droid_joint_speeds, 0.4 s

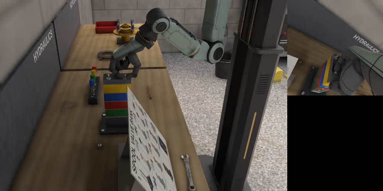R joints -31 -4 131 -26 -99 36, 466 141 238, 0 0 -100, 96 -27 0, 3, tips 22 39 129, 24 69 131, 8 54 76, -14 51 67. Torso joints 785. Base. Camera 475 1136 733, -7 -86 -50, -100 8 1

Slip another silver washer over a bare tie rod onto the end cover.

[0.00, 0.00, 0.00, 0.00, 0.00, 0.00, 0.95, 0.000, -0.018, 0.005, -0.002, 0.013, 0.005, 0.000, 0.000, 0.000, 0.000, 0.000, 0.000, 0.000, 0.000, 0.000, 0.000]
